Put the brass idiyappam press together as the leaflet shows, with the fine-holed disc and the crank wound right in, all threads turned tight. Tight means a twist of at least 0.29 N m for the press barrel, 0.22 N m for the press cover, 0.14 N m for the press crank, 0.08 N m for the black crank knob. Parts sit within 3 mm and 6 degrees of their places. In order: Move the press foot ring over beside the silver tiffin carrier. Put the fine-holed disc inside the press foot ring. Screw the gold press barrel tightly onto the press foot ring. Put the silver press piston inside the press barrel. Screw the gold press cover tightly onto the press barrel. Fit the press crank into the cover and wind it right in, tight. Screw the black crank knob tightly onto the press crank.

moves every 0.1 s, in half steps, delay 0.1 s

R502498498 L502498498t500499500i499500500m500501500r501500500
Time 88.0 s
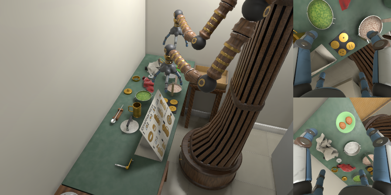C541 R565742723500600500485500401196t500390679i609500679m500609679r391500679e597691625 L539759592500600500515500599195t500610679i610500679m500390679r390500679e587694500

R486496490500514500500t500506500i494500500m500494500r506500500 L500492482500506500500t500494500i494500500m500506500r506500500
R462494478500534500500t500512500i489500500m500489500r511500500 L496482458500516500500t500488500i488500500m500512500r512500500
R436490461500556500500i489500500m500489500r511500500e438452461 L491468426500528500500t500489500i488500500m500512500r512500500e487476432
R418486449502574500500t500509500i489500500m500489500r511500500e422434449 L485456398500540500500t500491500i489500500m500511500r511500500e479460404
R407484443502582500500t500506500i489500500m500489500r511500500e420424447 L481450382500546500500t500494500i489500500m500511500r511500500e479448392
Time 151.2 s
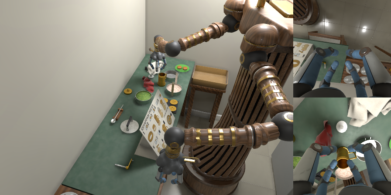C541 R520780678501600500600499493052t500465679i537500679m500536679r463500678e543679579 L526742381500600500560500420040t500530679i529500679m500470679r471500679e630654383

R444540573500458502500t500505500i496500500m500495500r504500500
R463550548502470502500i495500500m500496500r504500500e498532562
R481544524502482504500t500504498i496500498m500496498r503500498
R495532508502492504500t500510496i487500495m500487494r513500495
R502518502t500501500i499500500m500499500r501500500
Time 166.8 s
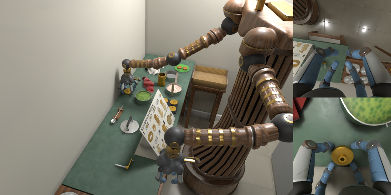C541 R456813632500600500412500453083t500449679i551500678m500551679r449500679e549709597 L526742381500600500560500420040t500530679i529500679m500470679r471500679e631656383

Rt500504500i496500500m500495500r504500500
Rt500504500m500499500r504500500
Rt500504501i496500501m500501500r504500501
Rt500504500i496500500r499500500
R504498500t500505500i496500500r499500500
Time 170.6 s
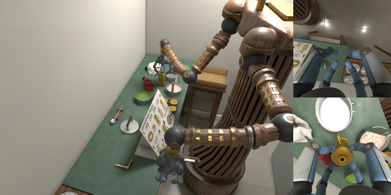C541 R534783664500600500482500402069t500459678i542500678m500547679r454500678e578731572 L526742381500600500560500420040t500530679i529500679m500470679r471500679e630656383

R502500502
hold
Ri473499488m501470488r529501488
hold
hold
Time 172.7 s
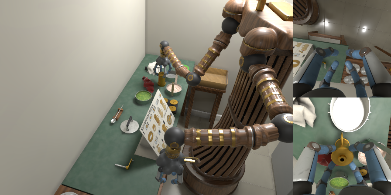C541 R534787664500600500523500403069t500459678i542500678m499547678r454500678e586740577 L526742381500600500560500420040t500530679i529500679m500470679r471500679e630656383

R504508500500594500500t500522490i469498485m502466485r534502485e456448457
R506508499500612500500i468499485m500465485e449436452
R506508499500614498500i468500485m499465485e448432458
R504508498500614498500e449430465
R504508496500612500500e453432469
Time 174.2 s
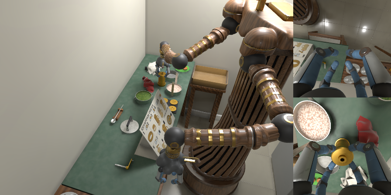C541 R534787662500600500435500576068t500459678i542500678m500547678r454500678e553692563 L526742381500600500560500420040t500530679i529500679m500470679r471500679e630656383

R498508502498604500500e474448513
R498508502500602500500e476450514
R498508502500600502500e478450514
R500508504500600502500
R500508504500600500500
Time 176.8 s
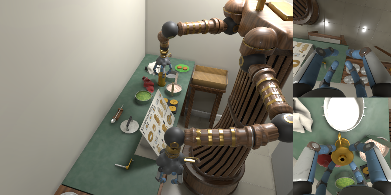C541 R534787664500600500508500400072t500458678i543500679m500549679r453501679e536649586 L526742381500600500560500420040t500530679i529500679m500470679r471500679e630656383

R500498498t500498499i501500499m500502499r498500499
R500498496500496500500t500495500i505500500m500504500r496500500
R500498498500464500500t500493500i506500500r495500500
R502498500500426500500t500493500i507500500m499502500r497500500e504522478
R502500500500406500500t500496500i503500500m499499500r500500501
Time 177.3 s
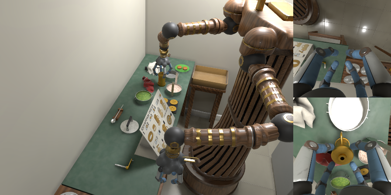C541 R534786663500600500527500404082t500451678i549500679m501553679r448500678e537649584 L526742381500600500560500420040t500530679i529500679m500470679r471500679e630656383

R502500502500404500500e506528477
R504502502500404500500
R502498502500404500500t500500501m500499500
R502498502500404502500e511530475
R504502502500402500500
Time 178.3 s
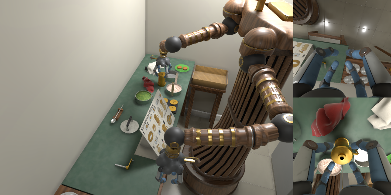C541 R534786663500600501585499552083t500448679i551500678m500551679r449500679e542667572 L526742381500600500560500420040t500530679i529500679m500470679r471500679e630656383

R504500502498400500500e516540484
R504500502500398500500
R502500502500398500500e520544482
R502500502500400500500
R502502502500402502500
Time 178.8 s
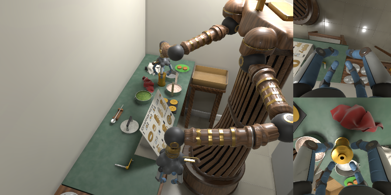C541 R534786663500600500506499600083t500448679i551500678m500551679r449500679e547680567 L526742381500600500560500420040t500530679i529500679m500470679r471500679e630656383

R504502502498434502500e513530493
R504500502498474500500
hold
hold
Rt500502500m500499501r503500500
Rt500506500i496500501m500496501r506500500
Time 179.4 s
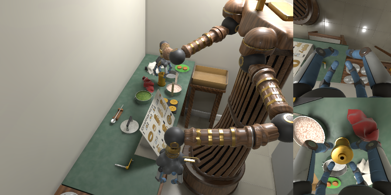C541 R534786663500600500467500594083t500448679i551500678m500551679r449500679e550686566 L526742381500600500560500420040t500530679i529500679m500470679r471500679e630656383

Rm500495500
Rt500506500i496500501m500494500r506500500
Rt500502500i494500500m500494500r506500500
Rt500500499i494500500m500494500r501500500
Rt500504499i496500499m500496499r505500499
Rt500514495i483500493m500483493r518500493
Rt500523492i470501487m500471487r531500486
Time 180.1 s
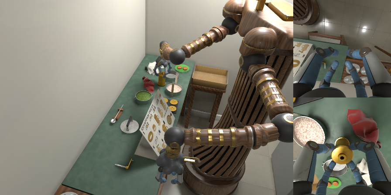C541 R534786663500600500467500594071t500455679i546499679m500545679r456500680e550686566 L526742381500600500560500420040t500530679i529500679m500470679r471500679e630656383

Rt500527489i464501483m500464483r537500482
hold
Rt500525489i465500484r536499483
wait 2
R502500502500504500500
R502502502500536500500
R502504502500576500500
R502506502500596500500e481456510
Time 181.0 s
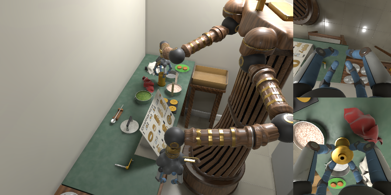C541 R534786663500600500486500599068t500456678i545500679m500544679r457501679e549685566 L526742381500600500560500420040t500530679i529500679m500470679r471500679e630656383

R502506502500602500500
R502508502500602500500e480452516
R502508504500602500500e482454514
R502508504500602500500e484458516
R502508504500600500500e486462515
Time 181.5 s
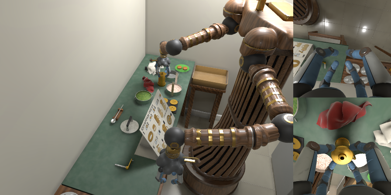C541 R534787663500600500573501569068t500457678i545500679m499544679r457500679e543672571 L526742381500600500560500420040t500530679i529500679m500470679r471500679e630656383

R502508504500598500500e488466515
R502508502500598498500e491468513
R502508504500598498500e490468515
R502508504500598500500e490468517
R504508502500598500500e490466521
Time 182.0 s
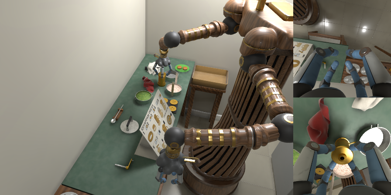C541 R534787663500600500599500483068t500457678i544501679m499544679r457501679e540661576 L526742381500600500560500420040t500530679i529500679m500470679r471500679e630656383

R504506502500598500500
R504508502500598498500
R504508504500598498500e492474519
R504506502500598500500e492474523
R504508502498596500500
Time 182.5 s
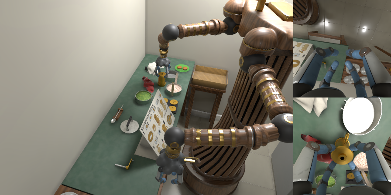C541 R534787663500600501545501411068t500457678i545500679m499544679r457501679e537652582 L526742381500600500560500420040t500530679i529500679m500470679r471500679e630656383

R504508502498568500500
R504506502500530500500
hold
hold
R504502502t500521491i469498486m500467485r533500485
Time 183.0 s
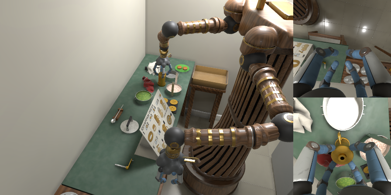C541 R534787663500600501506501400068t500457678i545501679m499544679r457501679e536648585 L526742381500600500560500420040t500530679i529500679m500470679r471500679e630655383

R504500502t500510497i485499495m500484495r516500495
R504500502t500499500i500500501m500500501r500500501
Ri501500500m500501500r499500500
R502500502t500499500i501500500m500501500r499500500
R502500502500492500500t500498499i502500499m500501499r499500499
R502500500500458500500t500497499i503500499m500503499r497500499
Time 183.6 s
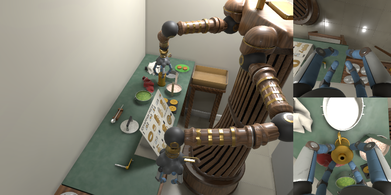C541 R534787663500600500507500400073t500455679i547501679m499547680r454501680e536648585 L526742381500600500560500420040t500530679i529500679m500470679r471500679e630655383

R502500500500422500500t500494500i505500499m501505499r494500499e504522478
R502500502500406500500t500496501i504500500
R504500502500404500500m501502500r497499500
R504500502500402500500e508532477
R504502500500402500500
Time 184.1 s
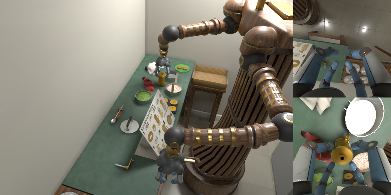C541 R534786663500600500567500426083t500449679i551501678m500552679r449501679e538654580 L526742381500600500560500420040t500530679i529500679m500470679r471500679e630656383

R502500502500404500500i500499500
R502500502500404500500
R502500502500402502500e512534481
R502500502500402500500
R502500502500404500500
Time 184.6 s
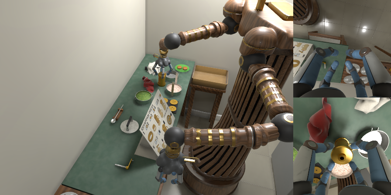C541 R534787663500600500599500510083t500449679i551500679m500551679r449500679e541664574 L526742381500600500560500420040t500530679i529500679m500470679r471500679e630656383

R504502500498402500500
R502500502498400500500e516540482
R502500502500398500500
R504500502500398502500
R504500502500400502500e522548484
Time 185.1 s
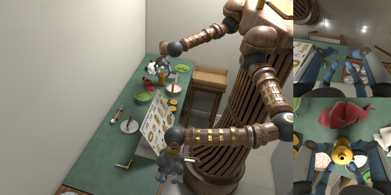C541 R534787663501600500550499587083t500449679i551500679m500551679r449500679e546676568 L526742381500600500560500420040t500530679i529500679m500470679r471500679e630655383

R502500502500400500500
R502500502500398500500e523548488
R502500502500398500500
R502500502500426500500
R502502502500468500500
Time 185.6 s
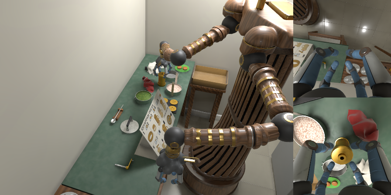C541 R534786663500600501457499590083t500449679i551500679m500551679r449500679e552690564 L526742381500600500560500420040t500530679i529500679m500470679r471500679e630655383

R502500502
R504500502498500500500
hold
R502500502
Rt500505500i496500500m500495500r505500500
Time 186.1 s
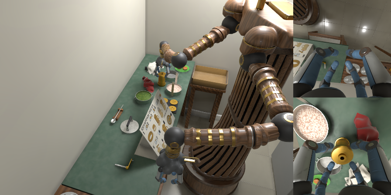C541 R534787663500600500444500583083t500449679i551500679m500551679r449500679e553692564 L526742381500600500560500420040t500530679i529500679m500470679r471500679e630655383

hold
Rt500505500i496500500
Rt500505500i496500500m500495500r505500500
Rt500499500i496500500m500499500
Rt500499500i496500500m500501500r499500500
Rt500507498i493500498m500492498r508500498
Rt500517494i480500492m500478492r521500492
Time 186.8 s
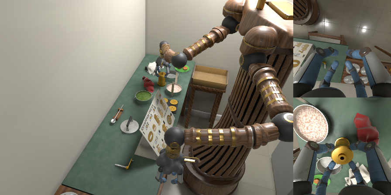C541 R534787663500600500444500583074t500453679i546500679m500547679r454500679e553692564 L526742381500600500560500420040t500530679i529500679m500470679r471500679e630655383

Rt500525490i468500485m500466485r534500485
Rt500526489i466500484m500465484r535500484
hold
Rt500524490
Ri468501486
hold
R502502502500528500500e492480499
R502504502500570500500
R502506502500596500500e475450509
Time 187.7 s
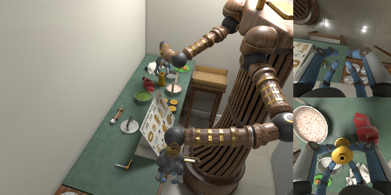C541 R534787663500600500451500587068t500457678i544499678m501544678r456500678e552690565 L526742381500600500560500420040t500530679i529500679m500470679r471500679e630655383

R502506502500602500500
R502508502500600500500e479454512
R502508502500600500500e478452514
R502510502500600500500e480454514
R502512502500600500500e482458518
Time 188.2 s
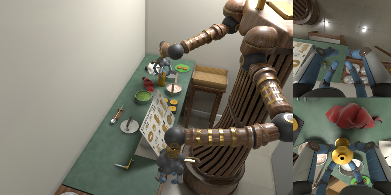C541 R534787663500600500540500592068t500457678i544499678m501544678r456500678e546677569 L526742381500600500560500420040t500530679i529500679m500470679r471500679e630655383

R502516502500600500500e484462518
R502520502500600500500e486468519
R502524502500600500500e488474519
R502528502500600500500e488474521
R504530502500600500500
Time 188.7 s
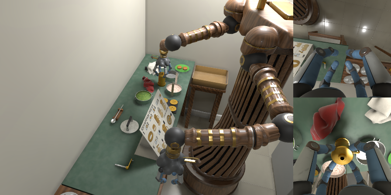C541 R534787663500600500598500521069t500457678i544499678m501545678r456501677e541665575 L527742381500600500560500420040t500530679i529500679m500470679r471500679e630655383

R504530502500600500500
R504528502500602500500
R504528502498602498500e489476527
R504528502498596500500e489476529
R504522502500564500500e497490514
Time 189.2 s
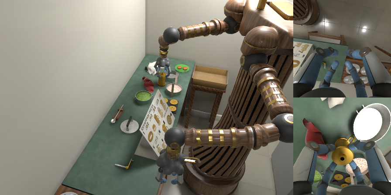C541 R533788663500600500575500433068t500457678i544496677m505545678r457504677e537655582 L527743381500600500560500420040t500530679i529500679m500470679r471500679e630655383

hold
R506516499
hold
R506516499500504500500t500525489i466505485m495465484r533495485
R506520501498514500500i465505484m495464484r534495485
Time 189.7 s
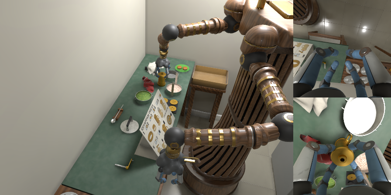C541 R533789663500600501554501416068t500457678i544495677m505544678r457505677e537653584 L526742381500600500560500420040t500530679i529500679m500470679r471500679e630655383

R506524501498528500500
R506526499500534500500
R506528499500532500500
R504526498498522500500
R504524498
